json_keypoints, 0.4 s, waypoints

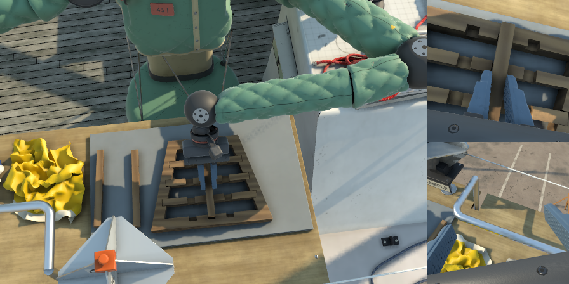R 622 -480 348, 81 19 -56, 42 -86 31, 110. L 659 20 68, 62 -1 -79, -3 -100 -1, 17. Camera 1072 -35 1212, -42 7 -91, 13 99 1
{"right": {"points": [524.8, -502.6, 414.8, 594.7, -424.0, 327.9, 648.6, -535.4, 367.6]}, "left": {"points": [584.5, 21.2, 162.5, 658.0, 1.4, 67.9, 659.0, 38.2, 68.1]}}

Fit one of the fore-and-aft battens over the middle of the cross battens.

{"right": {"points": [525.0, -502.5, 414.5, 594.8, -423.9, 327.6, 648.8, -535.3, 367.5]}, "left": {"points": [584.5, 21.2, 145.7, 658.2, 9.1, 51.2, 658.7, 29.1, 51.2]}}
